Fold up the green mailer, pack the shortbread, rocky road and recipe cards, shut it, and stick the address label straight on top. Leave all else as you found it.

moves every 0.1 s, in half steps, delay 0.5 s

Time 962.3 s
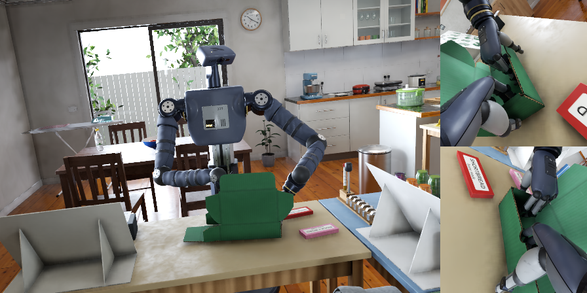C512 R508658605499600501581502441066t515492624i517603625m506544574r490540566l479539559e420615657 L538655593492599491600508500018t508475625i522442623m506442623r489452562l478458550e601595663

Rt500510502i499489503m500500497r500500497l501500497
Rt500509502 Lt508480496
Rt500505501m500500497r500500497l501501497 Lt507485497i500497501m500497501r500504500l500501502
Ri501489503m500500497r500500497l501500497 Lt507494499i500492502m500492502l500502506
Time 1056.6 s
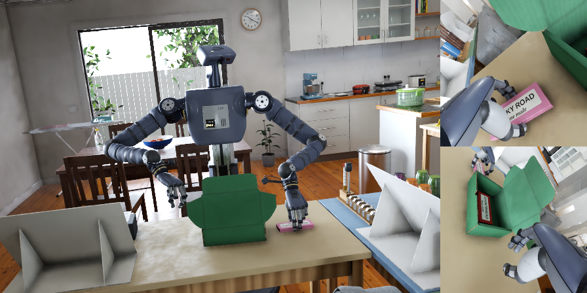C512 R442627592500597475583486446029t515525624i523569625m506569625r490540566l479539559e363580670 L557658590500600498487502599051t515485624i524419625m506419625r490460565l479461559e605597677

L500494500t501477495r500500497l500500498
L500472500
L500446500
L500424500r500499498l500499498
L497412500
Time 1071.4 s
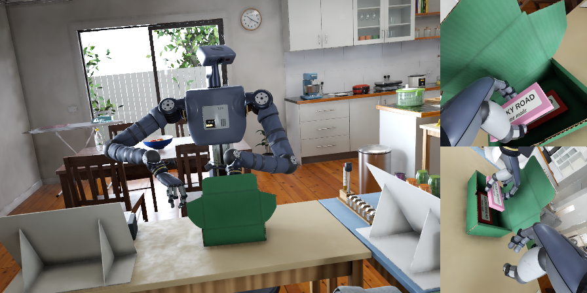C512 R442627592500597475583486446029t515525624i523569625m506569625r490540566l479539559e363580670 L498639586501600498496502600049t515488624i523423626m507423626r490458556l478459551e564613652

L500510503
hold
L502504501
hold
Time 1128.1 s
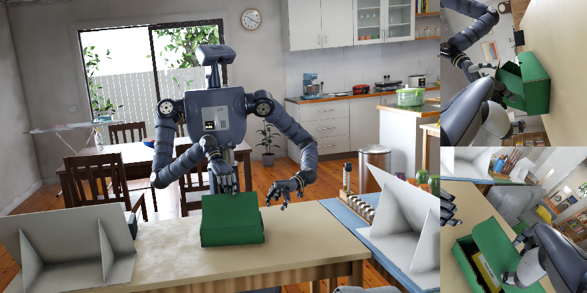C512 R496618590507599486545485412035t515512624i515581626m506543574r490540566l479539560e419615646 L540638593466543416593524474024t515480624i515426625m506456573r490461564l479461559e599602699

R499502502497500497500t500505499i500494499m500500499r500500498l500500499 L507490485515500494500t500511500i500489500
R499504502493500497500t500506499i500492500m500500497r500500497l500500497 L515480471527502488500
R500506500491500495500t500506499 L518474465534504486500
R500506500491500495500i501494500m500500497r500500497l500500497 L517476463536502488500
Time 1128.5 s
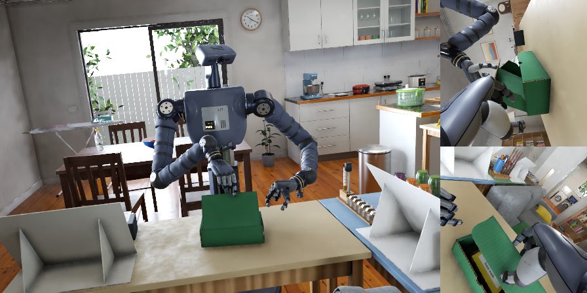C512 R496618590507599487545485412035t515512625i515582626m506543574r490540566l479539560e419615646 L540638593466543416594524474024t515481624i515425625m506457574r490460566l478461559e599602699

R499504502491500495500m500500497r500500497 L514478460534502486500
R497504503491500495500t500502500i501497500r500501498l500501499 L508480458534500486500
R499504502t500501500i500498500r500501500 L496486448536498488500
Ri500499500m500500501l500500501 L483492438536496488500
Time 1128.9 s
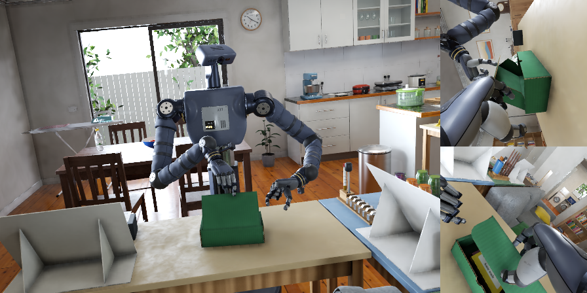C512 R496618590508598483544481412030t515516624i515578625m506543572r490540564l479539558e417616648 L542636589468556424595522476039t515490624i515416625m506457574r490460566l478461559e610593687

Rt500499500m500500502r500500502 L469496429536494488500
Rl501499502 L463500424536492488500
Ri500499500m500500502r500500502 L456502424536492488500
L448502430533494488500
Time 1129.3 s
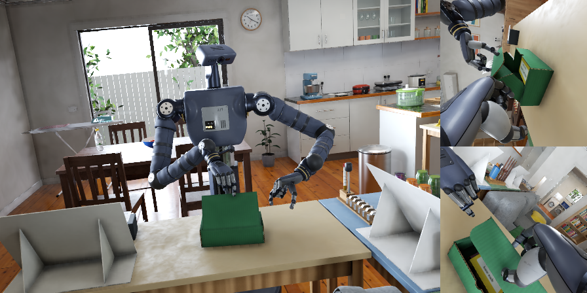C512 R496619590512597477543474414028t515517624i515577625m506543569r490541561l479540555e415617651 L545632581474577441597518481041t515491624i515415625m506457574r490460566l478461559e614585668

Rm500500502l500500501 L428506450530496488500
Rr500500501 L407510472526496490500
L396512486522496492500
L394514492520496491500e424498442
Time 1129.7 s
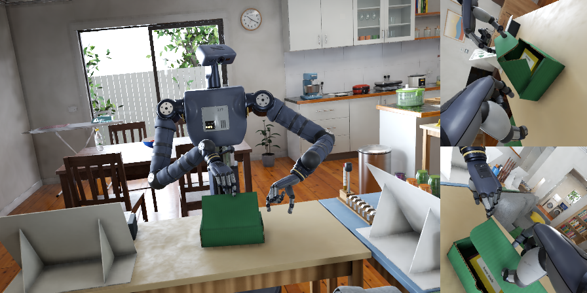C512 R496619590512597477543474414028t515517624i515577625m506543571r490541563l479540557e415617651 L540633568483591461598513489041t515491624i515415625m506457574r490460566l478461559e606589651

L393514493519498489500
L401514495516498493500
L439508500511498496500
L480502499
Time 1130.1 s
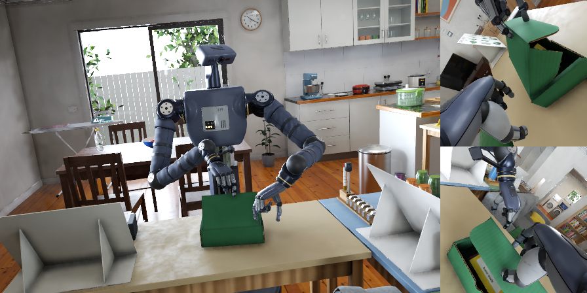C512 R496619590512597477543474414028t515517624i515577625m506543573r490541564l479539558e415617651 L525635557492598483600507495041t515491624i515415625m506457574r490460566l478461559e588591630

hold
hold
L491516505
L478534511
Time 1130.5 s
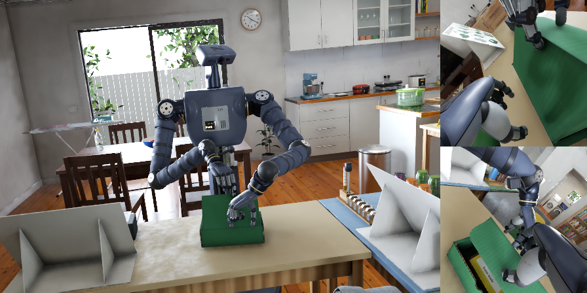C512 R496619590512597477543474414029t516516624i515577625m506543573r490541565l479539558e415617651 L502638556500600498600500497041t515491624i515415625m506457574r490460566l478461559e570590618

L476538514
Rl500500501 L483532515
L491520518
L497508520
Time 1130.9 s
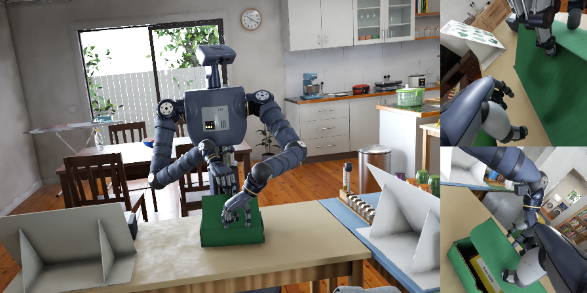C512 R496619590512597477543474414029t515516624i515577625m506543573r490541565l479539558e415617651 L500638556500600500600500498041t515491624i515415625m506457574r490460566l478461559e568590617

L500502513
hold
L500500500
hold
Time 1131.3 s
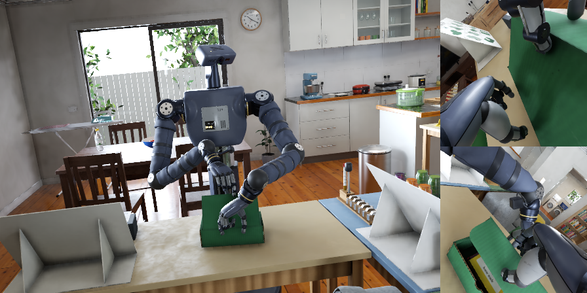C512 R496619590512597477543474414029t516516624i515577625m506543573r490541565l479539559e415617651 L495646560500600500600500498041t515491624i515415625m506457574r490460566l478461559e565594619

R500502500497500497500
R497508500485502493500
R496516502476502488500
R497522503478500490500
R497526503485500493500
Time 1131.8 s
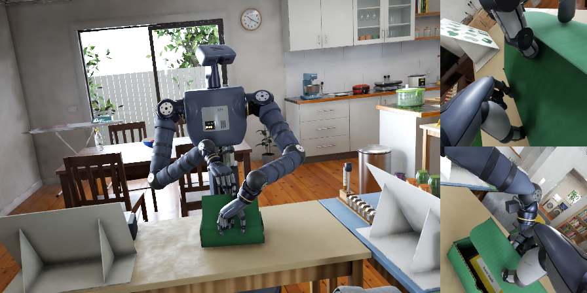C512 R496619590512597477543474414029t516516624i515577625m506543573r490541565l479539559e415617651 L495647562500600500600500498041t515491624i515415625m506457574r490460566l478461559e566595620

R500532497498500499500
R502538491512500504500
R503538487517500508500
R503534487517500508500
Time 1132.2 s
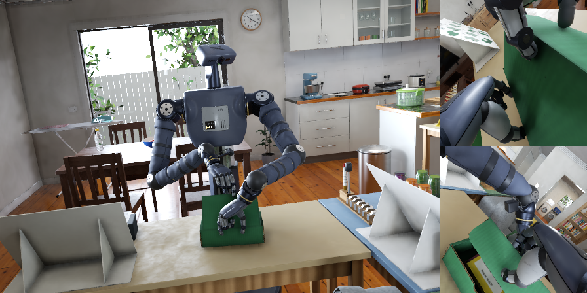C512 R496620590516593468541464416029t515516624i515577625m506543573r490541565l479539559e412619656 L495647562500600500600500498041t515491624i515415625m506457574r490460566l478461559e566595620

R500522490511500506500
Rt498503500
hold
R498504499
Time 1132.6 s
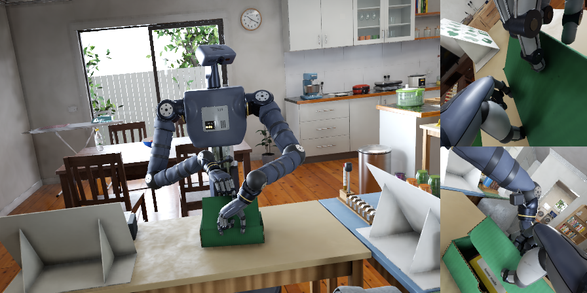C512 R496627590517592466541462417030t516515624i515577625m506543573r490541565l479539559e410620660 L495647562500600500600500498041t515491624i515415625m506457574r490460566l478461559e566595620

R498506499498500499500
R499514502494500498500e487500513 Li500500501
R498520506488500496500
R498522509485500493500
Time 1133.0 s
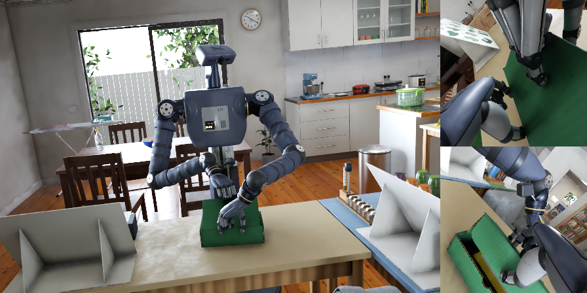C512 R496631588513595473542470414032t516513624i515578625m506543573r490541565l479539559e412619657 L495647562500600500600500498041t515491624i515415625m506457574r490460566l478461559e566595620

R497522510487500494500 Lt500499500i500499500
R498516506493500497500 Lt500494500i500503500m500500499r500500499l500500499
Lt501489500i501509500m500500497r500500497l501500497
R498504499 Lt501486499i501513499
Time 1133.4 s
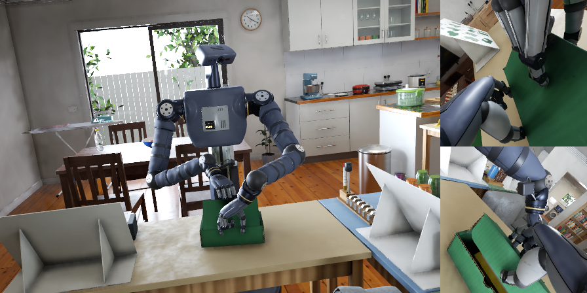C512 R496633589515594469541465416032t516513624i515578625m506543573r490541565l479539559e410620660 L495647562500600500600500498041t515492624i515414626m506457574r490460566l478461559e566594620

Lt500492500m500500497r500500497l501499497
R498504499502500501500t499503500i500498500 Lt500501500i500501499m500500497r500500497l501500498
R498506499514500508500t500501500i500499500 Lt500507500i500496500m500500497l500500498
R500508500527500514500t500499500i500501500 Lt500508500i500494500m500500497r499499497l500500498
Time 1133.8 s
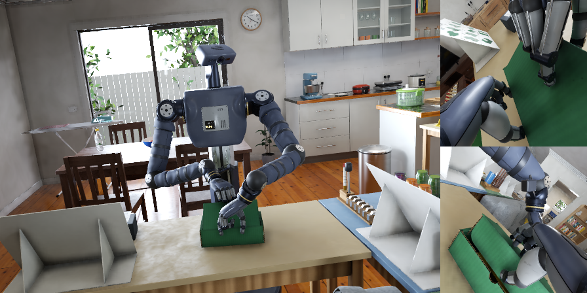C512 R496635590518591463540459418033t516513624i515579626m506543573r490541565l479539559e408621665 L495647562500600500600500498038t515489624i515415626m506457574r490460566l478461559e566594620

R500508500533500516500t499498500i500501500 Lt500506500i500494500r499499499
R502504501535500518500t499498500i500503500 Lt500504500m501500500l500500501
R502502504535498518500t499496500i500504500 Lt500503500i500497500m500500502r500500502l500500502
R503506505533498516500i501505500m500500501r500500501 Lt500504500i500495500m500500506r500501505l500501504
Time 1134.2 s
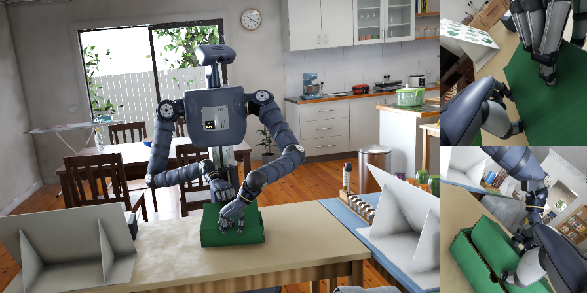C512 R496636591516593467541463417034t517512625i514580625m506543573r490541565l479539559e409620664 L495647562500600500600500498027t515482624i515424625m506456569r491460561l479461555e566594620

R503514505529500515500 Lm500500506l500501504
R503520505523500513500 Li500496500m500500504r500500504
R502524504513500506500
R500522503 Ll501500501
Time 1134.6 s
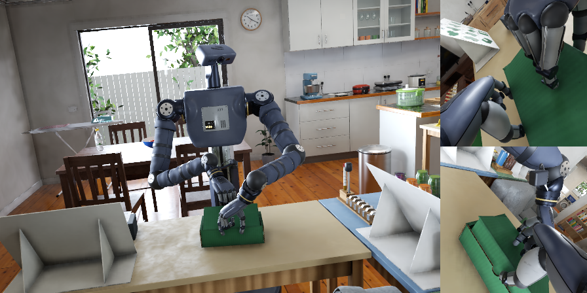C512 R496636592506599488544486411038t516510625i514583625m506543573r490541565l479539559e414619656 L495647562500600500600500498035t515488624i515418625m507457568r490459560l479460555e566594620

R500516503502500501500 Li500501500
Rt499500500i502498501
hold
Ri502497501
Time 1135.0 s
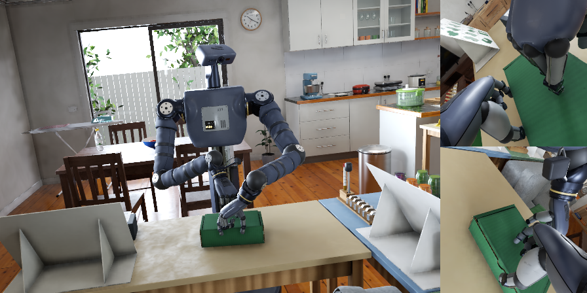C512 R496640594497600507544508411044t516507625i514588625m506543574r490541566l479539559e421617649 L495647562500600500600500498041t515491624i515413625m506457574r490460566l478461559e566594620

Ri502497501 Li500501500
hold
R497508503i502497500 L503498497
R493490502i503496500 L510488485
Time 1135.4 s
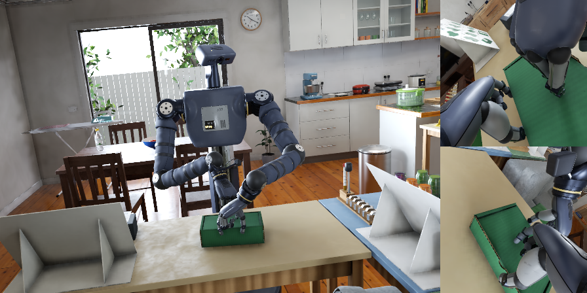C512 R496641594497600506544507410044t515507625i514588625m506543574r490541566l479539559e420617650 L495647562500600500600500498041t515492624i515414625m506457574r490460566l479461560e566594620

R483468499502500501500e486490486 L520474475
R453454491491502495500i500499500 L531452481
R423458487481506492500i498501500 L543438494
R406466486475508490500i498502500 L555438508500496500500
R402472485473510489500 L565450521500492500500
R400476484473510489500 L575468532500488500500
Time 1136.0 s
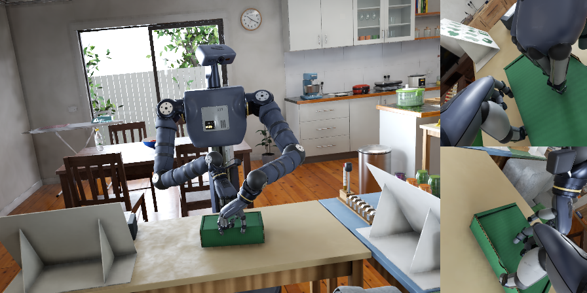C512 R495640594496600507544508411042t515507625i516586626m506543574r490541566l479539559e420617649 L496646561500600500600500498041t515492624i515415625m506457574r490460566l479461560e566594619

R400478484475508490500 L578480537502484501500
R400478484475508490500 L578484540502482501500e578488553
R407478485475508490500 L572484538501484498500
R442486489485506493500 L544488522501490498500
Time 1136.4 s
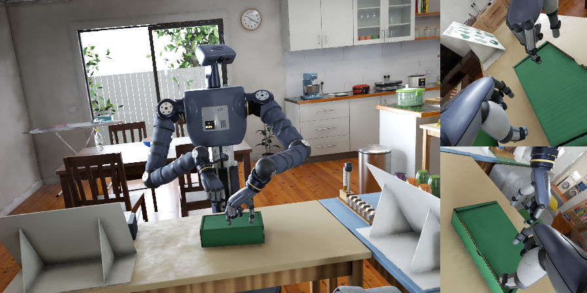C512 R481631591502600495541494409042t515507625i515585626m506543574r490541566l479539559e406615653 L505634559500600500600500499041t515492624i515415625m506457574r490460566l479461560e574589619

R481496495494502498500 L512498507
R500502497 L501502498
hold
L500500500
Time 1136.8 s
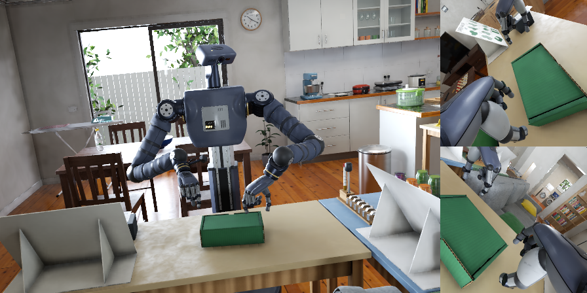C512 R456625586509596472532471410042t515507625i515586626m506543574r490541566l479539559e381608671 L524627567500600499599500512041t515492624i515415625m506457574r490460566l479461560e595587632

hold
L499500502
hold
hold
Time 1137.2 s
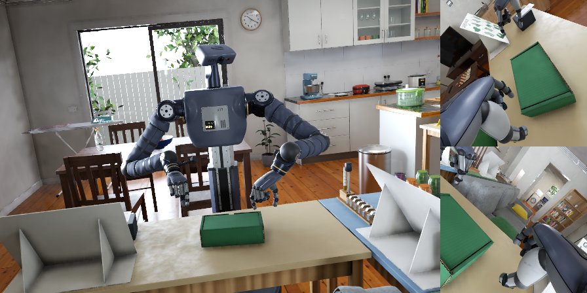C512 R451624585511594467530466411042t515507625i515586626m506543574r490541566l479539559e379607673 L527626569500600500599500515041t515492624i515415625m506457574r490460566l479461560e596586634

Re486486489
Re469466475
Re462456467
Re463452466
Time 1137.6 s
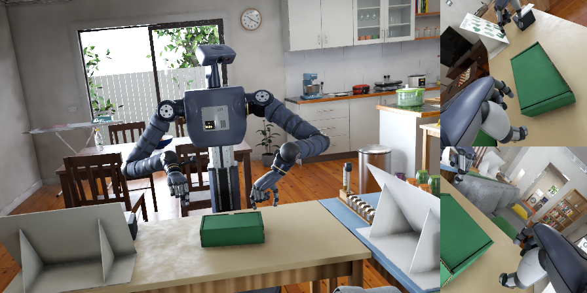C512 R452624585511594467530466411042t515507625i515586626m506543574r490541566l479539559e380607673 L527626569500600500599500515041t515492624i515415625m506457574r490460566l479461560e596586634

Re466452465
R500500500e471454466
Re475454467
Re483464476
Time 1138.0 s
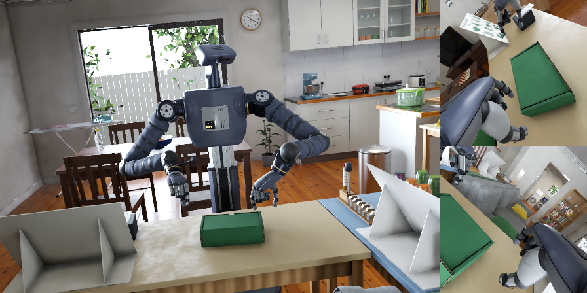C512 R452624585511594467530466411042t515507625i515586626m506543574r490541566l479539559e374601669 L527626569500600500599500515041t515492624i515415625m506457574r490460566l479461560e596586634

hold
hold
hold
hold
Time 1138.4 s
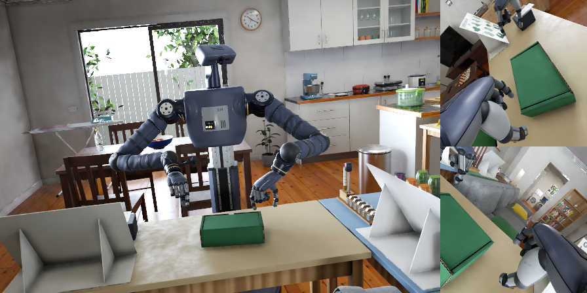C512 R452624585511594467530466411042t515507625i515586626m506543574r490541566l479539559e368591661 L527627569500600500599500515041t515492624i515415625m506457574r490460566l479461560e596586634

Rt500499500i500501500m500500502
Rt500495500i501507500m500501513r500499505l500500501
Rt500488500i504512500m498517537r499502529l502496514
Rt501484499i505513500m498541547r497530552l499512540
Rt501486498i505512498m498555534r495562548l493545546
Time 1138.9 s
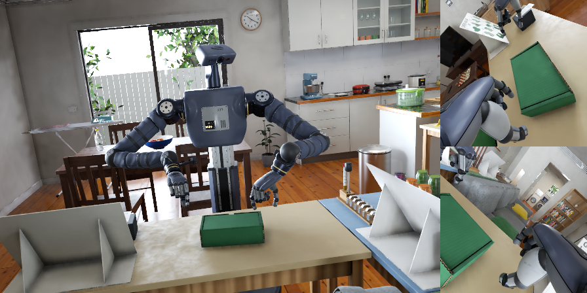C512 R452624585511594467530466411042t515507625i515586626m506543574r490541566l479539559e367589660 L527627569500600500599500515041t515492624i515415625m506457574r490460566l479461560e596586634

Ri503507498m500542513r497562524l492566526
Ri501504499m500525502r501533504l492552502
Rm500512500r502513498l499523494
Rr501505499l501507496
hold
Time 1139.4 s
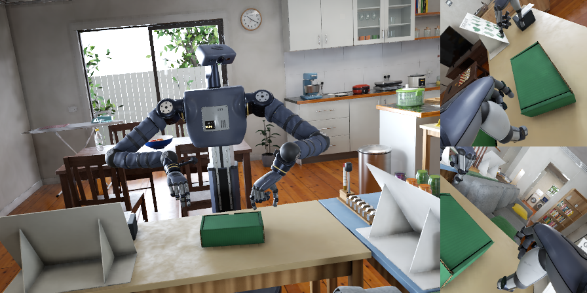C512 R452624585511594467530466411068t515496625i518598626m504558612r489543597l480536578e367589660 L527627569500600500599500515041t515492624i515415625m506457574r490460566l479461560e596586634

R483500512498502499500t500513501i500493501m500492500r500493500l500492504
R448498533496504499500t500517501i500488501m500488500r500488500l500490505
R423496551493504499500t499516501i500486501m500488500r500489500l500490505
R415496558491504498500t499514500i500489500m500488500r500489500l500489502
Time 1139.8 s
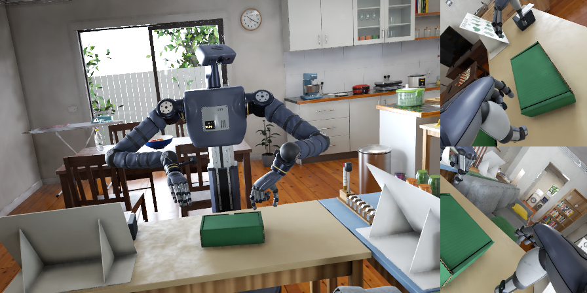C512 R452624585511594467530466411096t515488623i521606624m504605625r488604622l471601604e367589660 L527627569500600500599500515041t515492624i515415625m506457574r490460566l479461560e596586634

R414498556493504497500t500514500i500489500m500488500r500489500l500489501
R415498555493506497500t500513500i500489500m500488500r500489500l500487500
R418498555491506498500t500509500i500489500m500488500r500488500l500495500
R418498555491504498500t500502500i500489500m500489500r500488500l500495500
